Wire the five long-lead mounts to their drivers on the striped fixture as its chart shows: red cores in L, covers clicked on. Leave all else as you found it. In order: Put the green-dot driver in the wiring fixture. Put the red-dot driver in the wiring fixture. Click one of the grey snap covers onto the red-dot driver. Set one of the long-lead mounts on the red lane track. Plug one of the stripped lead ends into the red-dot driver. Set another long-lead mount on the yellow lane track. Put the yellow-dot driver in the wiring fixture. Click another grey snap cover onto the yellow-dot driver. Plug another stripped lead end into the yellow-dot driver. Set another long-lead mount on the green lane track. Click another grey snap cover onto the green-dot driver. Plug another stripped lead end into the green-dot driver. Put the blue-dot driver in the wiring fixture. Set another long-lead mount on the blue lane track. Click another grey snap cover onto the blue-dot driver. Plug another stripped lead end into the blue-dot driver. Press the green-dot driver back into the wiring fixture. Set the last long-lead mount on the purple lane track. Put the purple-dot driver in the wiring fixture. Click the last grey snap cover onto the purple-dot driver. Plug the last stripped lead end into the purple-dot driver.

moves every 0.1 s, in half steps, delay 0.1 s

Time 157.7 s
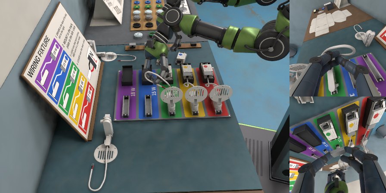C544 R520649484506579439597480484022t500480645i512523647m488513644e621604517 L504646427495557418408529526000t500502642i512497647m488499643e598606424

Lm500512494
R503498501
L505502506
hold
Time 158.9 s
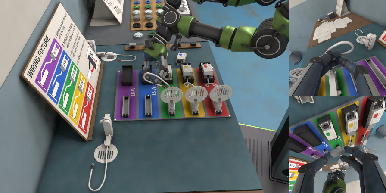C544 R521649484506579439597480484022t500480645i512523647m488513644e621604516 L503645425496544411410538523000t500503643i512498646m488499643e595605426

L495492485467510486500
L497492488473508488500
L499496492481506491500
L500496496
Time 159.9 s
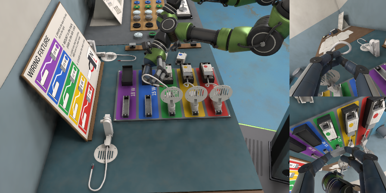C544 R521649483506579439597480484022t500480645i512523647m488513644e621604516 L502643422493522403416552518000t500503643i512498646m488499643e593604428

Lt500500498i500500497m500496500
Lt500518502i500484500m500480503
L503498501t500523503i500478501m500480503
Lt500525503i500474502m500477503
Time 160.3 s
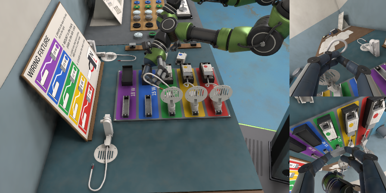C544 R521649483506579439597480484022t500480645i512523647m488513644e621604516 L502643422493522403416552518002t500510643i512493645m488490645e593604428

L503498503t500514501i500483501
L505500511499500498500i500492500
L507502521498500496500
L510502531497502497500
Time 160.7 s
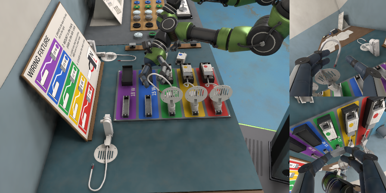C544 R521649483506579439597480484022t500480645i512523647m488513644e621604516 L502643423493522403417553518039t500529645i512472646m488472647e592604428

L510502537497502497500
L510500531497502497500
L507500521498500496500
hold
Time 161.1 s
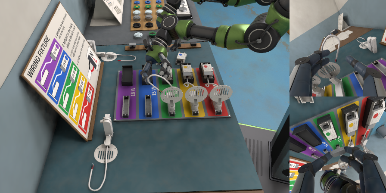C544 R520649484506579439597480484022t500480645i512523647m488513644e621604516 L503644428492520402418554517040t500529645i512472646m488472647e591603431

hold
L503500501
hold
L503498501
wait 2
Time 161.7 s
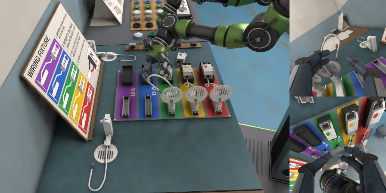C544 R521649483506579439597480484022t500480645i512523647m488513644e621604516 L504644429493520402418555517040t500529645i512472646m488472647e591603432

L501500493499500498500t500495500i500505500m500506500
L502502484500502496500
L500504467500502491500
L498506452500502489500t500495500i500505500m500506500
L497508451500502489500t500496500i500505500m500506500
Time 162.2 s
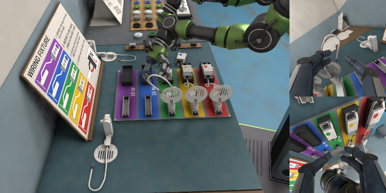C544 R521649484506579439597480484022t500480645i512523647m488513644e621604516 L503644427493520402420557518031t500525645i512476646m488477647e591603431

L499506459t500496500m500506500
L499502474t500496500i500505500m500506499
Lt500496500i500505500m500506499
L502500495t500496500m500505500
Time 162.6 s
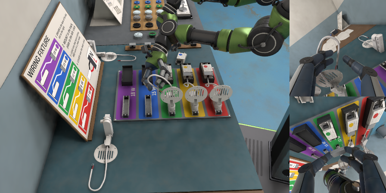C544 R521649483506579439597480484022t500480645i512523647m488513644e621604516 L503646420493520402423561518021t500520645i512481646m488483647e593604428

Lt500496500i500505500m500504500
Lt500496500i500505500m500504500
Lt500496500m500505500
Lt500496500i500505500m500505500
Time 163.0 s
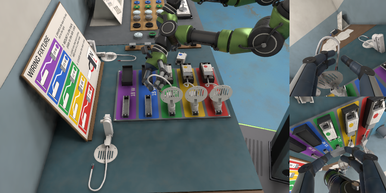C544 R520649484506579439597480484022t500480645i512523647m488513644e621604516 L503646419493520402423561518011t500515645i512487646m488488646e593605427

Lt500496500i500505500m500505500
L503498501t500496500i500505500m500505500
Lt500495500i500505500m500505500
Lt500501500i500505500m500500499
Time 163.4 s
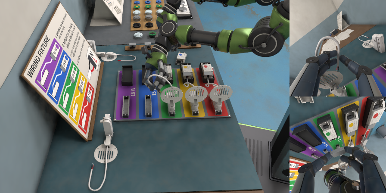C544 R520649483506579439597480484022t500480645i512523647m488513644e621604516 L503646419493520402423561518002t500512646i512491647m488493647e593605427

Lt500497499i500502499m500503499
Lt500493498i500505498m500506498
Lt500489496i500507497m500508497
Lt500489495m500509496
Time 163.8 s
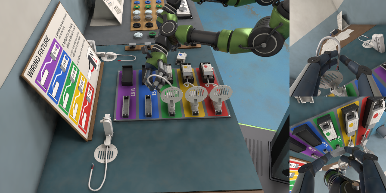C544 R520649483506579439597480484022t500480645i512523647m488513644e621604516 L503646419493520402423561518001t500512646i512493647m488494647e593605427

hold
Li500507497
hold
Lt500492497i500506497m500507497
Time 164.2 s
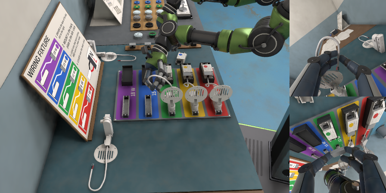C544 R520649483506579439597480484022t500480645i512523647m488513644e621604516 L503646419493520402423561518000t500510645i512493647m488494647e593605427

L503498501t500497498i500501498m500501498
L502498504t500503500i500494500m500494500
Lt500505500i500493500m500492500
Lt500506501i500493501m500491500
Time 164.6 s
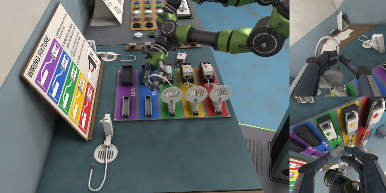C544 R521649483506579439597480484022t500480645i512523647m488513644e621604516 L503646420493520402423561518003t500511645i512491646m488492647e593605427

Li500496500m500495500
Lt500502500
hold
hold
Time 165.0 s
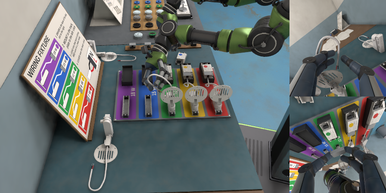C544 R521649483506579439597480484022t500480645i512523647m488513644e621604516 L503646420493520402423561518014t500516646i512486647m488485647e593604427

L503498501
hold
hold
hold
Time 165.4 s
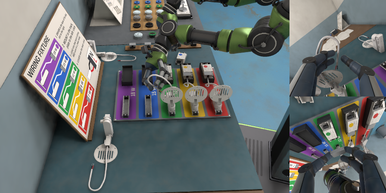C544 R521649483506579439597480484022t500480645i512523647m488513644e621604516 L503646420493520402423561518014t500516645i512485646m488485647e593604428

Lt500495500i500505500m500505500
hold
Lm500505500
Lt500495500i500505500m500506500
Lt500495500i500505500m500505500
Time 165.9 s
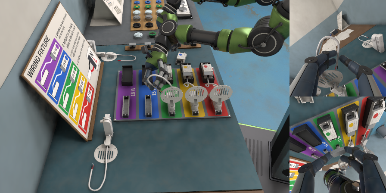C544 R521649483506579439597480484022t500480645i512523647m488513644e621604516 L503646420493520402423561518005t500512645i512490647m488490647e593604428

Lt500501500i500505500m500506500
Lt500498499i500502499m500503499
Lt500493498i500505498m500506498
Lt500489496i500507497m500507497
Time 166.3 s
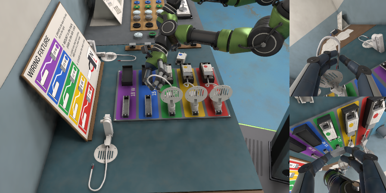C544 R521649483506579439597480484022t500480645i512523647m488513644e621604516 L503646420493520402423561518003t500512646i512492647m488493648e593604428

Lt500488495m500508496
hold
hold
Lt500490496i500508497
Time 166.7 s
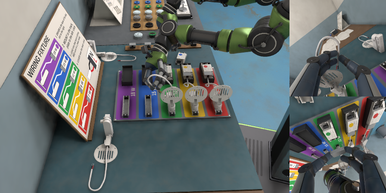C544 R521649483506579439597480484022t500480645i512523647m488513644e621604516 L503646420493520402423561518000t500510646i512492647m488493647e593604428

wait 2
L502496499t500484492i500513494m500513494
L499494498t500477487i500519490m500519490
L492490497t500476486i500520490m500520490
L488486497
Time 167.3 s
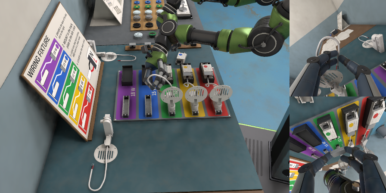C544 R521649483506579439597480484022t500480645i512523647m488513644e621604516 L503645420493520402423561518000t500509645i512492647m488493647e593604427

L487486499503500501500
L490488502508498503500
L500498515522492510500
L511508528536486517500
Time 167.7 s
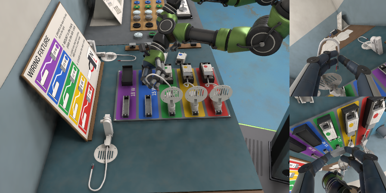C544 R520649483506579439597480484022t500480645i512523647m488513644e621604516 L500644420493522403422560519000t500508645i512492647m488493647e591604428

L519518542550480523500
L525526550561474527500
L529528555567472531500
L532530556569472532500
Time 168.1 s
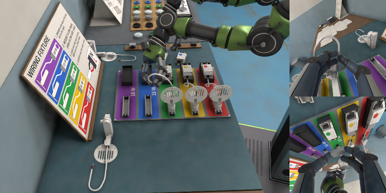C544 R520649483506579439597480484022t500480645i512523647m488513644e621604516 L503647426499545411414545524000t500508645i512492647m488493647e593604427

L531530554571472531500
L531532554571472531500
L531534554569470532500
L532538556569472530500
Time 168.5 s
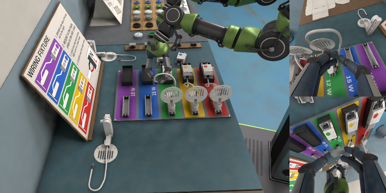C544 R521649483506579439597480484022t500480645i512523647m488513644e621604516 L508653436500577436404518522000t500508645i512492647m488493647e599607423

L535550557566472529500
L536560556563474528500
L539568553558476526500
L538566549553480524500
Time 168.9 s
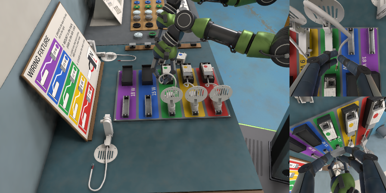C544 R521649483506579439597480484022t500480645i512523647m488513644e621604516 L513661446493595469400495509000t500508645i512492647m488493647e609609418

L529552535541486517500
L519534522526490510500
hold
L504506505506498504500
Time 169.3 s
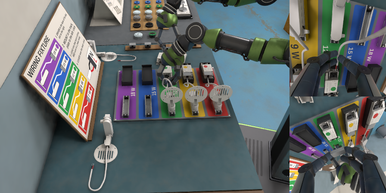C544 R521649483506579439597480484022t500480645i512523647m488513644e621604516 L517671453484598493401484496000t500508645i512492647m488493647e617609413

hold
L504500500
hold
hold
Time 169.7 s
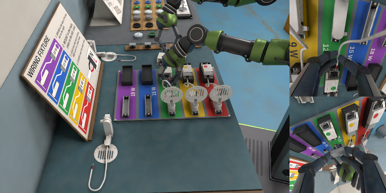C544 R520649483506579439597480484022t500480645i512523647m488513644e620604516 L518672454483598496402482495000t500508645i512492647m488493647e618609412

hold
hold
L501502502499504503500
L503504503501508508500
L504508505503512512500
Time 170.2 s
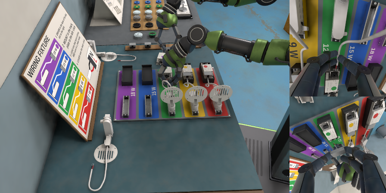C544 R520649483506579439597480484022t500480645i512523647m488513644e621604516 L518672454482598496402482496000t500508645i512492647m488493647e618609412

L505510506504512514500
L503512512503510512500
L505514515
L501510517
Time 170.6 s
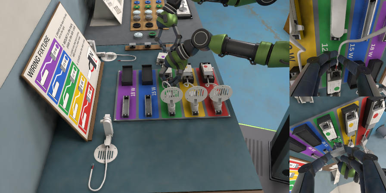C544 R521649483506579439597480484022t500480645i512523647m488513644e621604516 L518674455475597499403475502000t500508645i512492647m488493647e621609410

L501506517
L501502517
L503500516
L503498516
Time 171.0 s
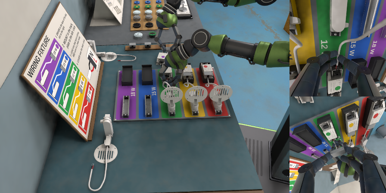C544 R520649483506579439597480484022t500480645i512523647m488513644e620604516 L518675458474597499403474502000t500508645i512492647m488493647e620609411

L503498516
L502498519
L501498522
L499498522
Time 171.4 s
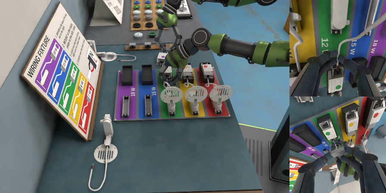C544 R521649483506579439597480484022t500480645i512523647m488513644e620604516 L518675459474597498403474502000t500508645i512492647m488493647e619609411

L500498520
hold
L502498505
L502498499
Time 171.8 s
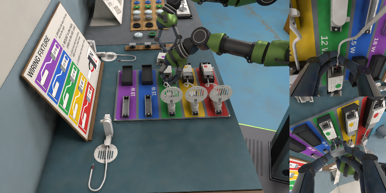C544 R520649483506579439597480484022t500480645i512523647m488513644e620604516 L518675461474597498403474502000t500508645i512492647m488493647e618609412

L501498497
L501498497
hold
hold
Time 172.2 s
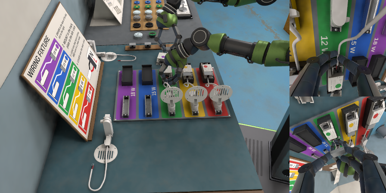C544 R520649484506579439597480484022t500480645i512523647m488513644e620604516 L518675461474597499403474503000t500508645i512492647m488493647e619609412

L502498499
hold
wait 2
Rt500510497i500484495m500498500 L502496499t500481489i500516491m500516491
Rm500498499 Lt500496496i500502496m500502496
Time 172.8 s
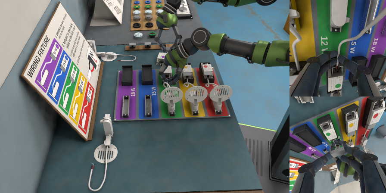C544 R521649484506579439597480484022t500480645i512523647m488513644e621604516 L518675460474597499403474502000t500508645i512492647m488493647e619609412

Rt500512496i500483494m500497499 Lt500514500i500486499m500485499
Lt500520501i500481500m500482500
L502494499t500522502i500479501m500478501
L502490499t500513501i500488501m500487501
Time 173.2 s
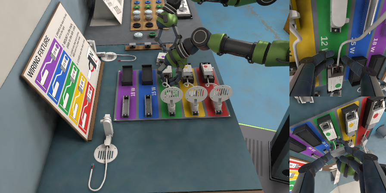C544 R521649483506579439597480484020t500480645i512524647m488511643e621604516 L518675460474597499403474502025t500522645i512479646m488480646e619609412

R501502497 L502472499t500504500i500496500m500495500
R501506493 L499450498501498502500
R497522479500502500500 L495418494502494505500t500499500
R492538464500504500500 L491392484507490510500
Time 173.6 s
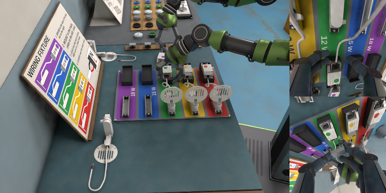C544 R520650483506579439597480484020t500480645i512524647m488510643e620604516 L518670460474596499404474502041t500530645i512472646m488472646e620609411

R489558446 L486374465509484516500
R487570438501506502500 L484368441512478517500
R488574435t500513496i500481494m500498500 L485376413511474519500
R491568442501506502500t500516494i500479492m500496498 L487390389509470520500
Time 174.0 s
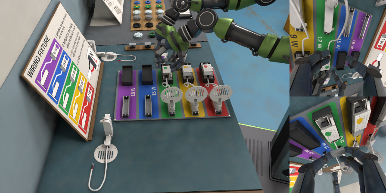C544 R518660474505579438596480482020t500480645i512524647m488510643e618603514 L515649454466594502406466491040t500529645i512472646m488472646e623609409

R494552459t500519492i500476491m500494497 L491402373507468521500
R497532475t500521491i500474490m500493497 L494410366507468521500
Rt500523489i500471488m500493497 L504420369505472522500
R503506497t500517493i500474490m500499500 L512430381504476524500
